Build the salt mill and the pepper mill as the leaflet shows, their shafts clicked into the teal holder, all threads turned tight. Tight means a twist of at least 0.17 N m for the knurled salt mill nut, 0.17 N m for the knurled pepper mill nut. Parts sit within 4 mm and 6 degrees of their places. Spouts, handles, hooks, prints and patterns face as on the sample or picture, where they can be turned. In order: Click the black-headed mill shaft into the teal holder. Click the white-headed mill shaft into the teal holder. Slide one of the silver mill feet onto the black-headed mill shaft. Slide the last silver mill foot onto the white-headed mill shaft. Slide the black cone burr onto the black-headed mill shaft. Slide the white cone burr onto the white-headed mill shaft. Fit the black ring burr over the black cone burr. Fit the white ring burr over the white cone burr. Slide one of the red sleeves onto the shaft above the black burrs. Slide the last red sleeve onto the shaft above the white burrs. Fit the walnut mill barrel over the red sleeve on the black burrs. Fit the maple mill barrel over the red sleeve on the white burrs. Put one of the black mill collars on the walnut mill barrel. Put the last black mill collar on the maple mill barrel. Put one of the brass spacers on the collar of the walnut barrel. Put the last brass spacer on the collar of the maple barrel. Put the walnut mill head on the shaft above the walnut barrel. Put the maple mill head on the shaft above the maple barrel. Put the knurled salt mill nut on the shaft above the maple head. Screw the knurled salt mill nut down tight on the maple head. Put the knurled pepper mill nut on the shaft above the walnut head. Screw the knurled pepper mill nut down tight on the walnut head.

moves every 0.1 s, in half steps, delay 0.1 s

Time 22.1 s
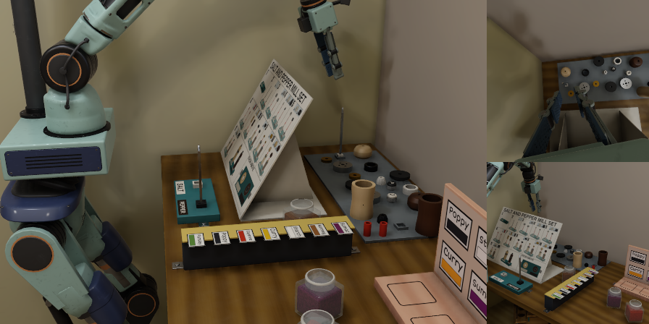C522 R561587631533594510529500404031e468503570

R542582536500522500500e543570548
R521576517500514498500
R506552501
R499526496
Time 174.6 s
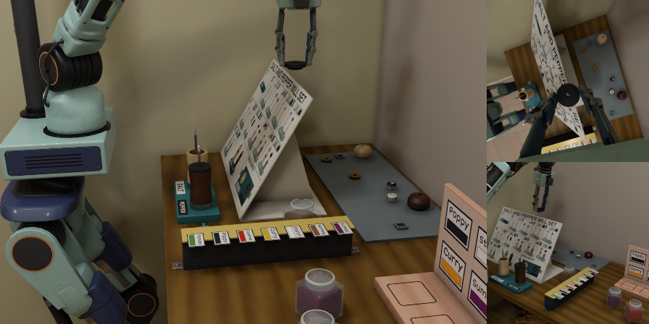C522 R525568584499598520599499513051e446493528

R394530495501476504500
R396534495500476502500e434482477
R396536495500478502500e436488475
R396538493500478502500
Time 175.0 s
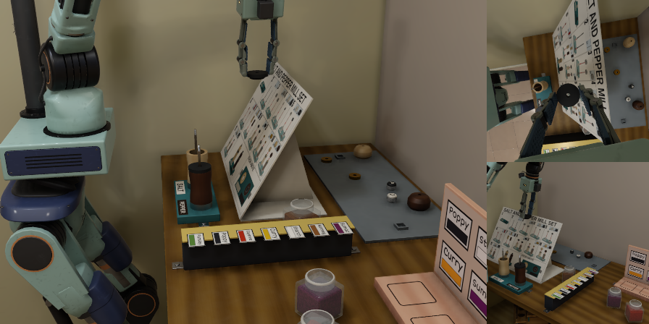C522 R505573583496598519596499528051e434489524

R400540494500480502500
R400544494500480502500
R408550495501482504500
R421554495501484504500
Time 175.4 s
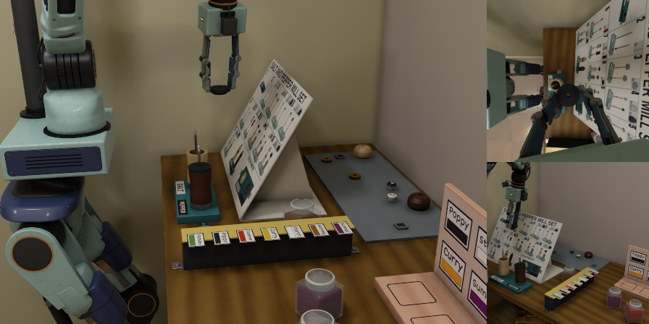C522 R483582582493598518590499543051e421488519

R449558497500488502500
R477552497500492500500
R494532501
hold
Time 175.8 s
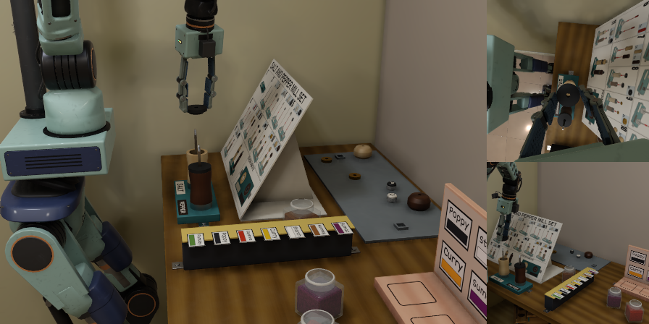C522 R471595581490598518586500551051e420490515

hold
hold
R499522496
R495542495502500500500
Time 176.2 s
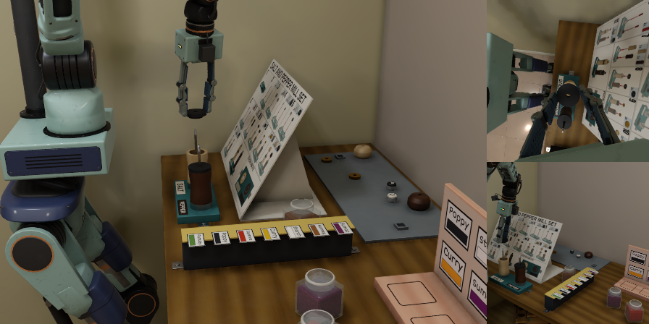C522 R471595582490598518586500551051e420490515

R497548496
R500546498500500498500e520496515
R500552500
R502556500
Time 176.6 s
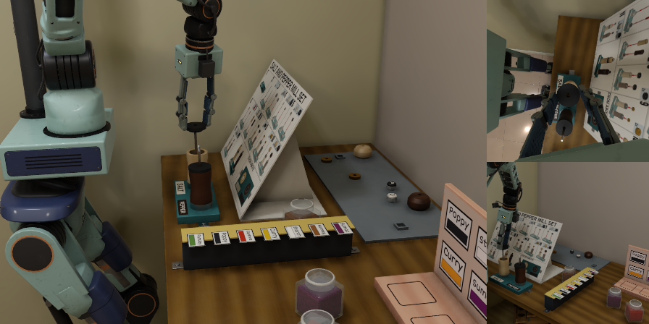C522 R470606581490598518586499551051e426490517

R502554500
R504548497
R504534497
R504522497
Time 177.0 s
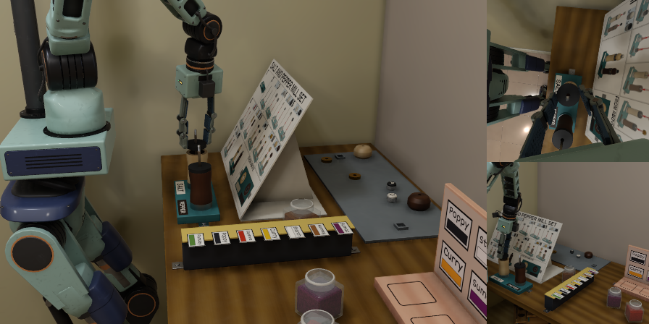C522 R470616581490598518586499551051e432491518

hold
hold
hold
R502502498
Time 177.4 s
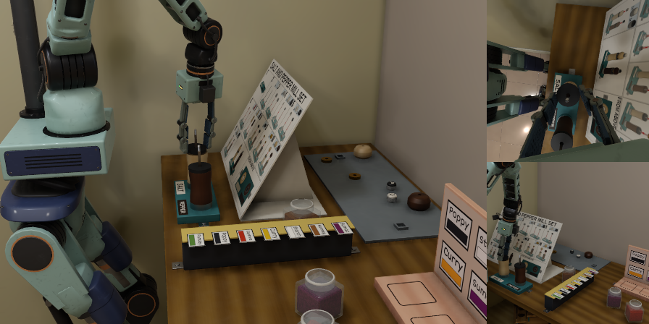C522 R470618581490598518586500552052e434492518

R502496498
R502490500
R504486499
hold
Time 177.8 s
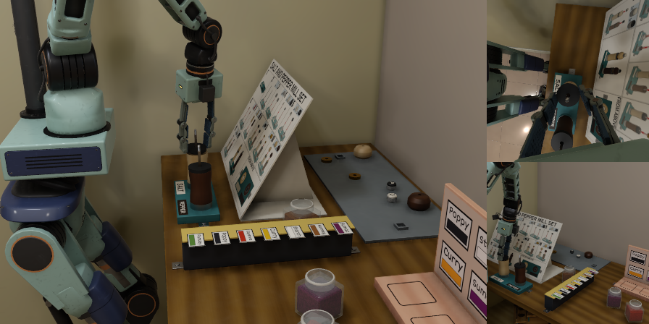C522 R470617581490598518586499551051e433492519

R502496498
hold
hold
R502500498497500494500
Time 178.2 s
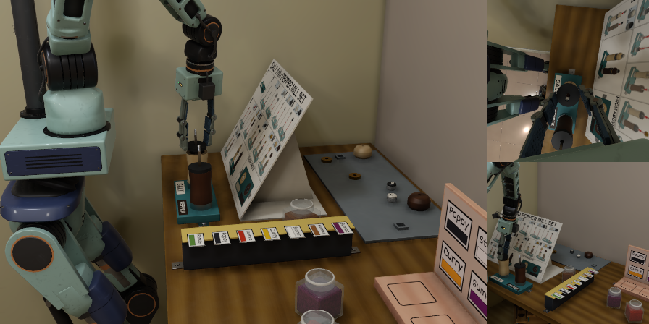C522 R470616581490598518586499551051e432491518

R500500500493500491500
R500502500490500489500
R500502500490500489500
hold
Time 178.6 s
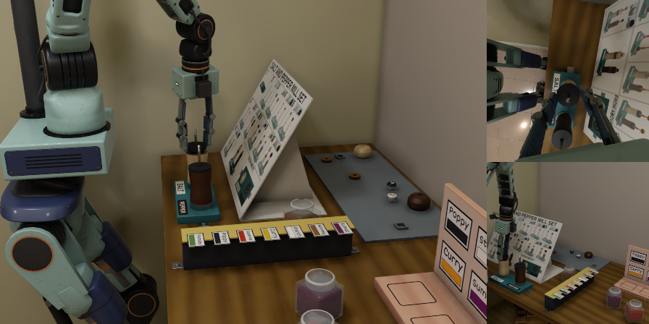C522 R470617581496599513586496551051e430488523

R502500498
hold
hold
R502504498
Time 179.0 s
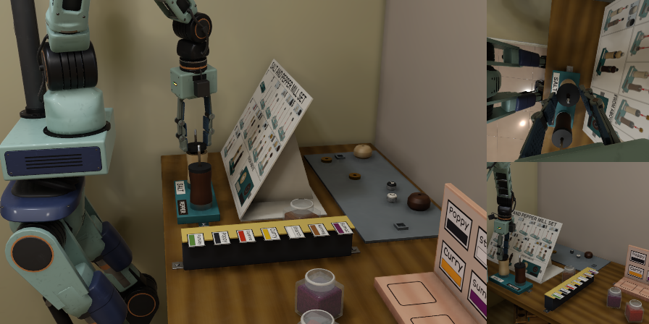C522 R470617581498599512586496552051e428486526

R504506497
R504508499
R504508499
R502508498
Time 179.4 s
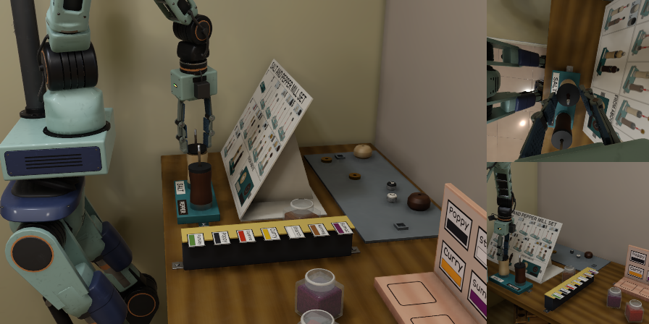C522 R470618582498599512586496552051e430486527

R502506498
R502506498
R504506497
hold
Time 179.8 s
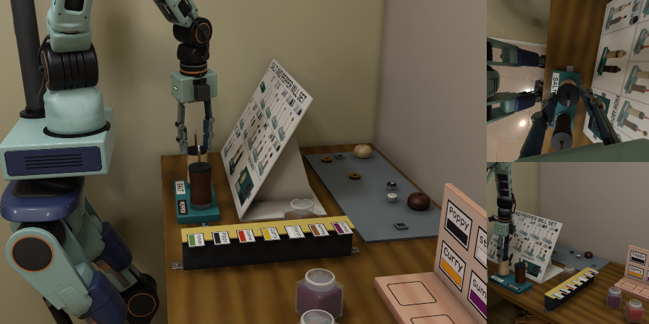C522 R470619581498599512586496552051e431487527

R504504497500500498500
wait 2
R504504497500500498513
hold
R502504500
